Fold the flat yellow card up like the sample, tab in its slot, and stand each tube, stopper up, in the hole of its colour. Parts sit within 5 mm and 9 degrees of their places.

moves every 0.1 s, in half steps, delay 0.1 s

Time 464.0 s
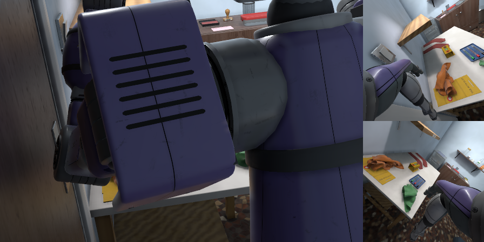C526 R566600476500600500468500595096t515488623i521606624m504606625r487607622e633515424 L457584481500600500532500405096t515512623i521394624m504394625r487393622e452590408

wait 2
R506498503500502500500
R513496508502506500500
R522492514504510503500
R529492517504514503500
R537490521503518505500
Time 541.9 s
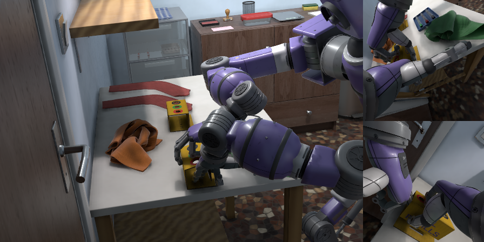C526 R498653500474596497404474488039t534509623i520535571m504591626r488594621e519619579 L510663474506597476527475407066t623481541i521458564m504340594r482352594e576625436

Rt506504499i500499502 Lm500513515r499496494
Rt507504499 Lm500513515r500502502
Ri499499504 Lr500504505
Rt505503499 Lr501505507
R498506500 Lm499513515r500504505
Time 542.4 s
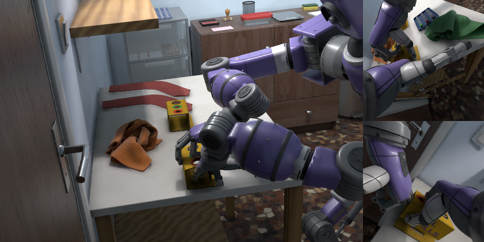C526 R498653500472596497405471489039t540509623i519534572m504591626r487593621e519620579 L510663474506597477527476407067t623481541i521458564m505340593r482352594e577625436

L500512498489500494500r500504505
Lm498513515r501507507
Lr501508509
R498508500 L501514496491498494500r501510510
R498510500500502498500 L501518496495498495500r501510511
R498512502 L501520494497500495500m498512514r501511511
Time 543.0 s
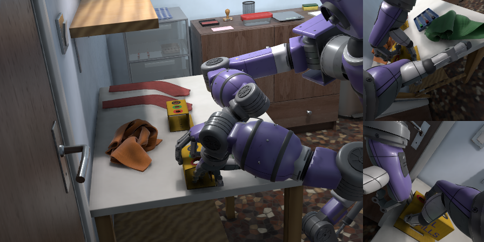C526 R498653500472596497405472489039t542508622i519534573m504591626r487593621e519620579 L510664475505597478527478406066t623481541i521458564m504341594r482355597e577626435

R498514502502504498500 L501524492499498496500m498511513
R498514502502504498500 L501526492501498496500m498510512r502510510
R498512500500504498500 L502528490501498496500m498509511r502509509
R496512499 L504528491503498496500r502508508
R496510499t504504499i502502498r501498501 L504530491502498498500m499508510r502507507
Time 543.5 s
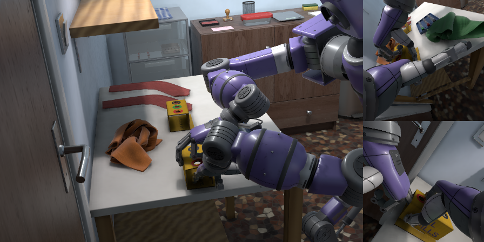C526 R498654500474596497404474491039t542508622i519534573m504591626r487594621e519621578 L510666475502599488527488405066t623481541i521458564m504342596r482356598e580630434

R496508499t506504498i502503497 L504530491503498496500m499508510r503507506
R496510499t508504498i503503498r500499500 L502526490499498496500m499509511r503506506
Ri501502499 L501522494495500495500m499510512r502506506
Rt505503499i500500502m500496500 Lm498512513
Ri498498504 Lm497513514
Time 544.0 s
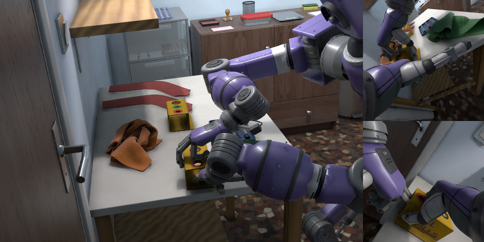C526 R498655500474596497404474491040t549509620i522537569m504590626r487592621e519621578 L510668474499600496528496404066t623481541i521458564m505342596r483355597e582632433

Lm497513514r501505507
Rt503503499 Lm497514514
Rt505503498i498498503 Lm497514514r501505506
R496508499502504500500t507503498i499498504 L503520494491498492500r500502502
R496508497502506500500t507503498i499499505 Lm497512513r500495493
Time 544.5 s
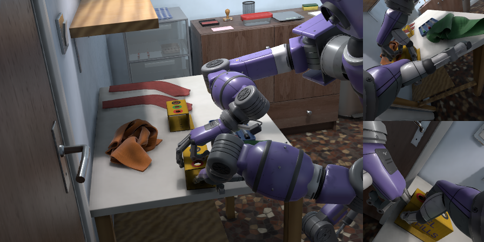C526 R498655500474596497404474491038t554509619i519534571m504590626r487592621e519621577 L510668475499600496528497404065t623481541i521458564m504344598r482356600e582633433

R496508497500506500500 Lm497510511r500495493
R497510495500504500500t503504499i501502505m500497500 L501520494m498509510r501495493
R497510495502504500500 Lr501495493
Lr501495493
L501516496491500494500m499510512r501495493
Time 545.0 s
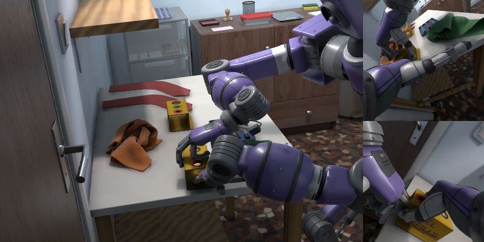C526 R498655500474597498404474494039t559508618i519534573m504590626r487592621e519621576 L510669474500600497528497404066t623481541i521458564m504342595r483352594e583633433

Lr499498496
Lm500511513r499502503
Lm501512514r499505507
Lm502513515r500506507
Lr500504505
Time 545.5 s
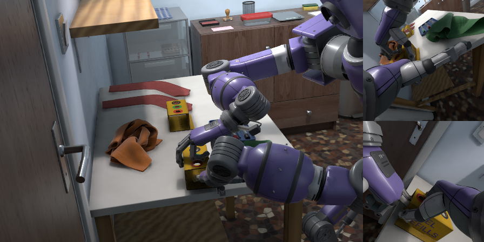C526 R498655500474597499404474495039t559508618i520535573m504590626r487592621e519621576 L510669474500600497528497404066t623481541i521458564m504341595r482352594e583633433

Lr500504504
Rt492489502i500501498m500499500 L500516498m501513515r500507507
Rt483479503i501501497m500499500 Lr500508509
Rt484476502i501501497m500499500 Lm500513515r500509510
Rt490488501m500499500 Lm500513514r500509510
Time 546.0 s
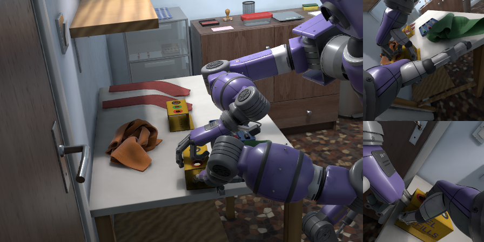C526 R498655500474597499404474495048t552500620i520536570m504590626r487592621e519621576 L510669474500600497528498404065t623481541i521458564m505343597r482355597e583633433

Rt497502501i500499502m500501500 Lm499514514
Rt499508502i499498505m500501500 Lm499514514
Rt500507501i499499505 Lm498514514r500507506
Ri498500506 Lm498512513r500505505
Ri499500507 Lm499511512r500504503
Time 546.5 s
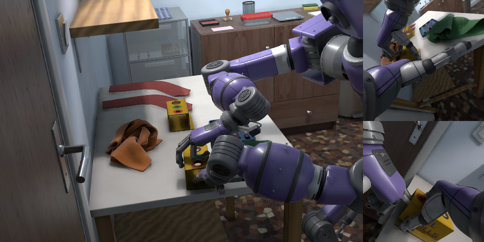C526 R498655500474597499404474495054t542494622i520535571m504591626r487592621e519621575 L510668475499600498528498404064t623481541i521458564m504344599r482357599e583633433

Ri499501507m500499500 Lr501502502
Ri501501506m500499500 Lr501501501
Ri502502503 Lr502501501
Ri503502501r501500501 Lm500513514r502501502
Ri503501499
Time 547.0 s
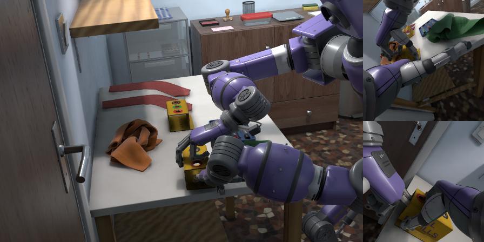C526 R498655500474597499404474495053t543495622i520535574m504591626r487593621e519621576 L510669474499600498528498404065t623481541i521458564m504343597r482355597e583633433

Ri502501498r501499501 Lr502502503
Ri500499498r500499500 Lr501502503
Ri498498499 Lr500503503
Ri496497501
Ri496497502 Lm498514514r498500500
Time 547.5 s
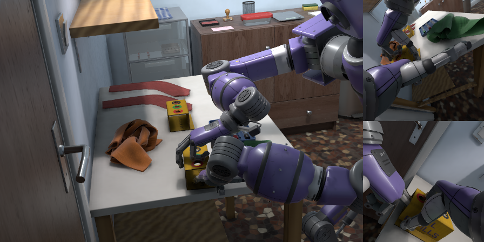C526 R498655500474597499404474495053t543495622i521535570m504590626r488592622e519621575 L510669474499600498528498404065t623481541i521458564m505343597r483355597e583633433

Ri496499504 Lr498501500
Ri498500506 Lm498514514r498501500
Rt496503501i501502507 Lm498513514r498499497
Rt479505503i504504508 Lm498512513r499501500
Rt479504503i504505506 Lm499511512r500502502
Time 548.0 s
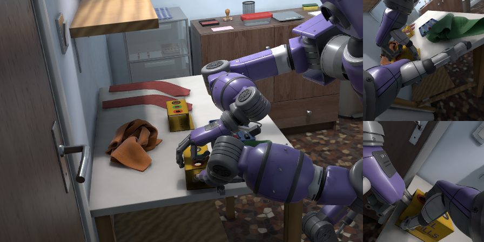C526 R498655500474597499404474495051t541496622i517534573m504591626r488592622e519621575 L510669474499600497528498404065t623481541i521458564m504343597r481354595e583633433

Rt480503501i504505504 Lm500510512r502502503
Rt489502500i503503502r499500499 Lr503504507
Ri502500499 Lm501509511r504504506
Ri499496497r499499499 Lm500511513r504505506
Ri496494498 Lm500512514r503506507
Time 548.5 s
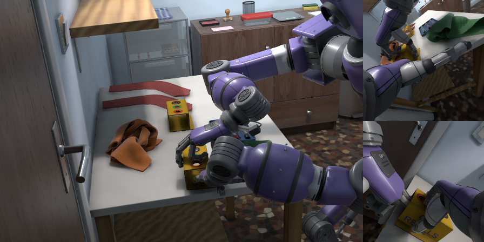C526 R498655500474597499404474495049t516500624i523538573m504591626r487593621e519621576 L510669474499600497528498404066t623481541i521458564m505342596r483355597e583633433

Rt499500500i496494498 Lm499514514r502498497
Ri495495498r500500501 Lm497514514r500495493
Ri496497500 Lm496514514r499495493
Ri498500503r501500501 Lm496513513r498495493
Ri502504506 Lm496512513r497495493
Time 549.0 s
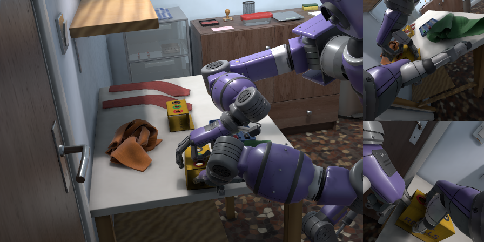C526 R498655500474597499404474495045t515500624i516531569m504590626r487592622e519621575 L510669474499600498528498404065t623481541i521458564m504343597r483353595e583633433

Ri504505504 Lm496511513r498496494
R498508500499500504500i504506503 Lm497510512r500501500
R498506498500500512500i504506503 Lm498510512r501504505
R498506498501502518500i503505505 Lm500513514r501505507
R498504498500502520500i502502506 Lm501513515r501503505
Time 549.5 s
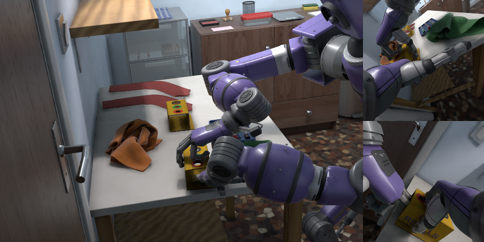C526 R498655500469595498405469495049t515500624i521538571m504591626r488592622e519622575 L510669474500600497527497404066t623481541i521458564m503342595r482352594e583633433

R498504498501502518500i499498504r500500499 Lm501513515r501504505
R496506497502500513500i497495500r499499499 Lm501513515
R496506497500500508500i496494498r499498499 Lm501513515r501501501
R496508499501500506500t501503500i496494498r499497500 Lm501513515r500502501
R494508499501502506500t501505500i495494497r500499500 Lr500502502
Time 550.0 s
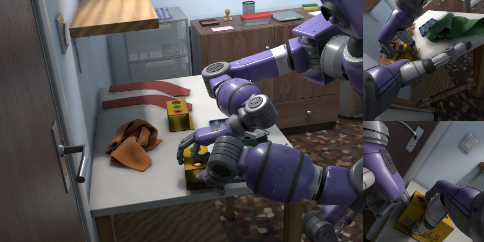C526 R498654500458591498409458496050t514498624i520535572m504590626r487592621e519623574 L510669474499600497528498404066t623481541i521458564m505342597r483354596e583633433

Rt502508501r501501501 Lm500513515r500504503
R494510501501500504500t503509501i499499500 L500518498491500494500r499505505
R492510500501500506500t504510501i504503502 Lm499513514r499505506
Lm499512513r499505507
Lm498511513
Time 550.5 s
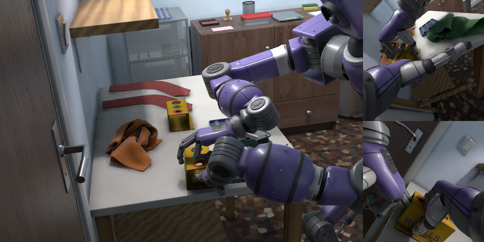C526 R498654500455589498411455497048t515498624i518533570m504590626r488593622e519623574 L510669474499600498528499404065t623481541i521458564m504343598r482356598e583633433

Lm499514514
Lr500504504
Lm499510511r501503503
Lm500514514r501501501
Lr502500499
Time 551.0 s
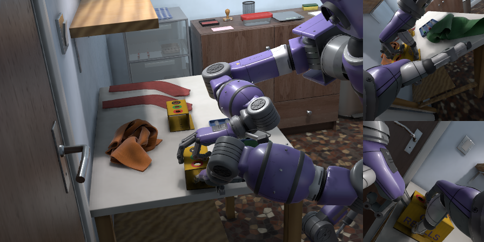C526 R498654500455589498411455497049t516499624i520535571m504591626r488593622e519623574 L510669474499600498528499404065t623481541i521458564m504343598r482356598e583633433

R493508497 Lm500514514r502499498
Lr502499498
R492506499
Re498494498 L503518496m500513514r500499500
Lm499513514r498501502
Lr497502504
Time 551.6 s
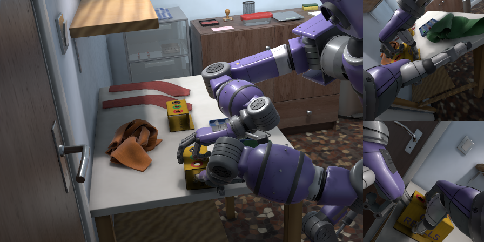C526 R498654500455589498411455496049t516499624i520535571m504591626r488593622e519622574 L510669474499600498528498404065t623481541i521458564m504343597r484354595e583633433

Lm500513514r497505505
R494506497 Lr497506506
Lm501513514r497498497
Lm502513513r497495493
Lr498495493
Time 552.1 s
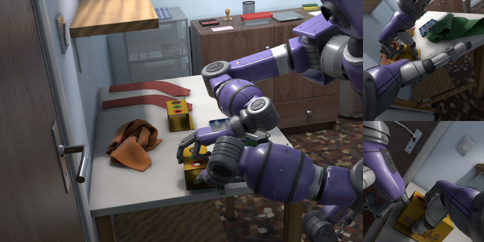C526 R497654500455589498411455497048t516499624i520535571m504591626r488593622e519622574 L510669475499600498527499404065t623481541i521458564m504344598r482356598e583633433

Lm503512513r499495493
Lm503510512r501496494
Lm503508510r502499499
R492506499 Lm502509511r502502503
Lm501510512
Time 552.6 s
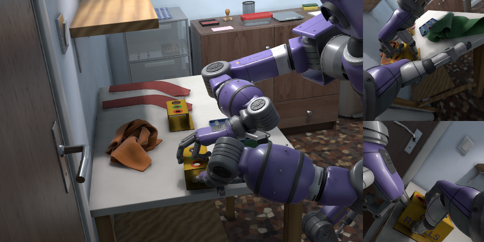C526 R497654500455589498411455497048t516499624i520535571m504591626r488593622e519622574 L510669474500600498528498404066t623481541i521458564m505341595r481351593e583633433

Rt499500500i500501501 Lm500512514r501502502
Rt498501501i499501502r500499499 Lm499513515r501500500
Rt497502501i499502503r499498499 Lm498513515
Rt497504501 Lr501502502
R496504499t498505500i500501504r499498500 Lm498513515r500503503
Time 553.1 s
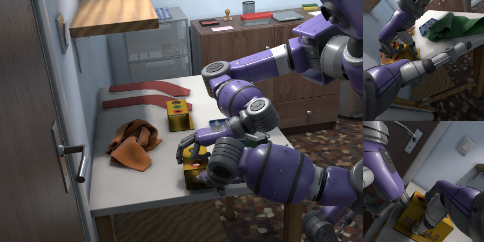C526 R497654500455589498411455497050t514498625i519536572m504591626r487593621e519622574 L510669474500600498528498404066t623481541i521458564m504342595r482352593e583633433

R498506500t499505500i501500503 Lr500504504
R498508500t500505500i502499503r501497501 Lr500506506
R500510500 Lm499513515r500507508
R500512500t501501500i500499499r501499501 Lm500513515r500508509
R498514500t502502500i499499497 Lm500513514r500505507
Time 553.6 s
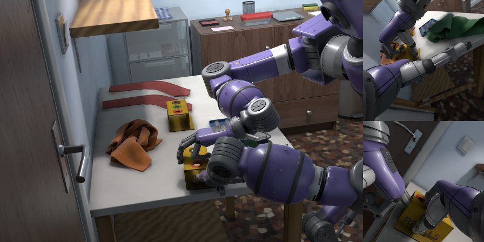C526 R498655500454589498411454497048t514500624i521535573m504591626r488593622e519622574 L510669474499600498528498404065t623481541i521458564m504343597r482355597e583633433

R498516498t503502500i498499496r500498500 Lm501514514
R500518500t503503500i497498496r500497500 Lm501514514
Ri497497498 Lm501514514r500503503
R498516500t503503501i499496501r500496499 Lr499496495
Lm501513513r499495493
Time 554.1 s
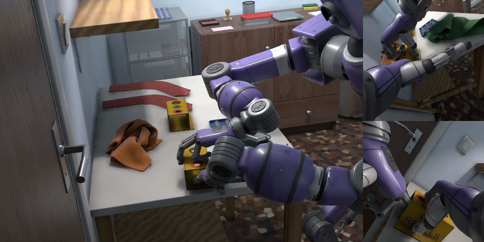C526 R498655500455589498411455497048t516500624i518535568m504591626r488593622e519623574 L510668475499600498528499404065t623481541i521458564m504344599r483356599e583633433

Rt499500500i502501504r500499500
Rt498502500i503503507r500500501 Lm501512513r499495493
Rt497503500i503503508 L501516496493500495500m501511512
Rt497503500i503503510r500499502 L500514498497500495500m501510512r500495493
Rt498503500i502503510r499497501 L500510500501500496500r501501502
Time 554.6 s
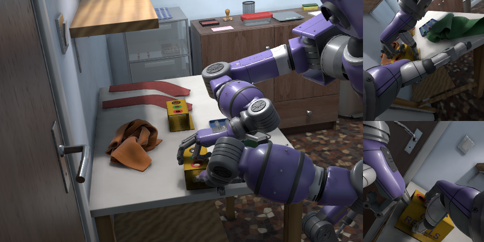C526 R498655500455589497411455497048t515500624i520536570m504592626r488594622e519623574 L510669474499600499528499404065t623481541i521458564m504343597r481350591e583633433

Rt500503501i500502509r499496501 L498506502506500499500r501504505
Rt503504501i498500506r500494499 L499502496506500499500m500512513r501504506
L499496484502500498500m500513513r500504505
R496514501503500496500t502499500i498498498r501499499 L499486463500500500500
R498510502503500493500t502499499i497496496r502500499 L501478441m499507506
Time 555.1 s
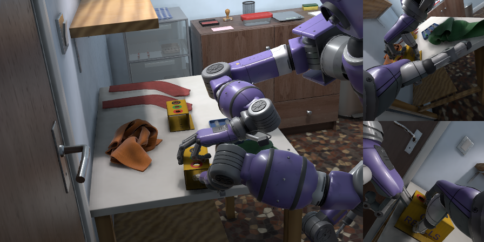C526 R498655499455589497411455497048t515501625i521537573m504592626r487592622e519623574 L510668473498600506528507404061t623481541i521458564m505352607r482354596e585634432

R496498501503502482500i497495497 L501458427m499498497
R494482501504502470500i497494497r502500499 L502436423m499490490
R492460499502500466500t499500500i499497500r500501500 L502434435
R494444499502500468500i502502502e492462499 L501442453
R490426498500500476500r499500501e488434498 L501462474m501499498
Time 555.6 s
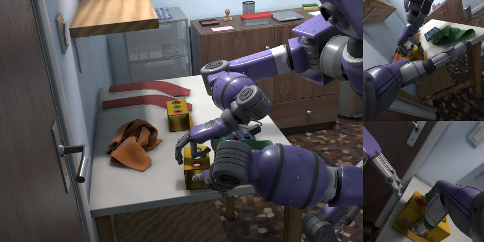C526 R498651500474597500403474497045t516500624i517531569m504590626r489592621e518620574 L510656456498600506528506404063t623481541i521458564m504348604r482355597e585627427

R488410500501500484500i502504502e490410500
R488416500500500490500e495408503
R488430500499500494500e501416506
R492460500e502452500 L500502500
R496482499e502478502
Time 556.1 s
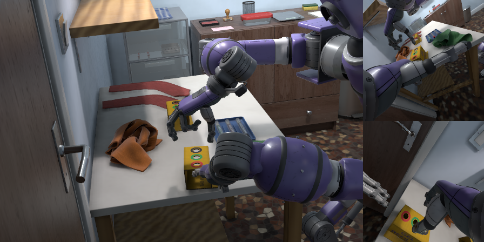C526 R495630499489599500401489497047t515500624i520535572m504590626r488592622e517597575 L510651453498600506528506404063t623481541i521458564m505347602r482355597e584623427

Re500496500
R500500500500500500500
hold
hold
R500500500
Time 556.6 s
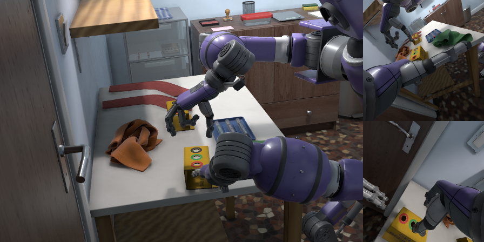C526 R495629499489599500401489497047t515500624i520535572m504590626r488592622e517596575 L510651453498600505528506404063t623481541i521458564m505347602r482355597e584624427

hold
R502498500 L502500500
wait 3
Ri500500502
Rt500498500i500500518m500501500
Rt500494500i501517544m500506500r499503500
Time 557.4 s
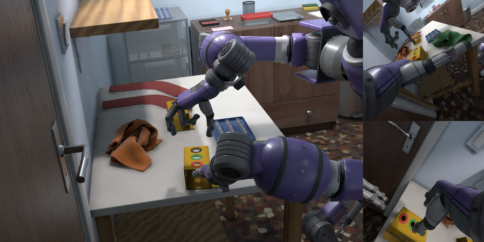C526 R495628500489599500401489497047t515500624i520535573m504590626r488592622e517596575 L511651453498600505528506404063t623481541i521458564m505347602r482355597e585624426

Rt500490500i502553552m500512500r499508500
Rt500490499i501563535m500514499r500512500
Ri500555509m500511499r500511500
Rt500497499
Ri500511497
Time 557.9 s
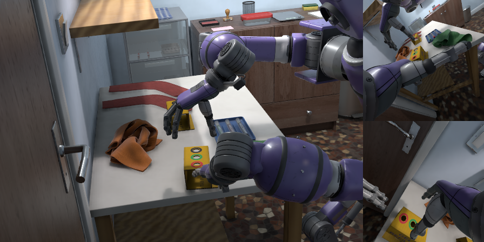C526 R495628500489599500401489497096t515489623i521600626m504605626r487605622e517596575 L511651453498600505528506404063t623481541i521458564m505347602r482355597e585624426

hold
hold
hold
R486502518t500509501i500496501m500496500r500496500
R468504539t500515501i500490501m500490500r500491500
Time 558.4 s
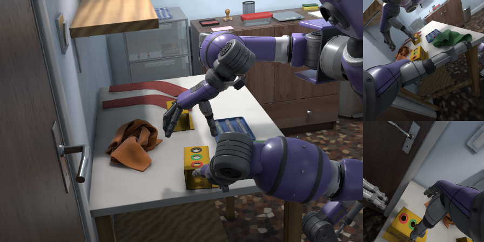C526 R495629500489599500401489497096t515488623i521606624m504607625r487606622e517596576 L511651453498600506528506404063t623481541i521458564m505347602r482355597e585624426

R445506563t500516501i500488501m500488500r500489500
R433506577t500513500i500488500m500488500r500489500
R427508586t500507500i500489500m500488500r500489500e519508581
R427510586t500507500i500498500m500498500r500493500e522506575
R432516581499498504500t500518499i500491500m500495500r500494500e524512568
